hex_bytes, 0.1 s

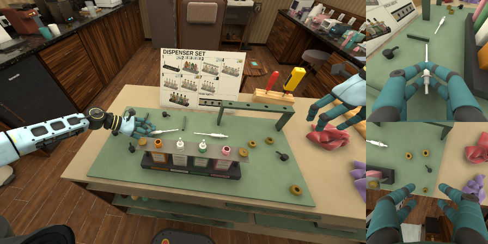R 397 290 261, 0 100 0, 100 0 6, 43, tips 19 -30 131, 19 30 131, -19 30 131, -19 -30 131. L -145 499 395, 81 56 18, 22 1 -98, 0, tips 19 4 130, 19 -7 131, -19 -12 131, -19 11 131. Base. Camera 546, 0 74 67, 100 0 0

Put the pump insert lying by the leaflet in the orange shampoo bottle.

8008008008008008009B78008008008008008008008008008008008008ED80278181E7A988AFFF800800800800800800800800800800800800800800800
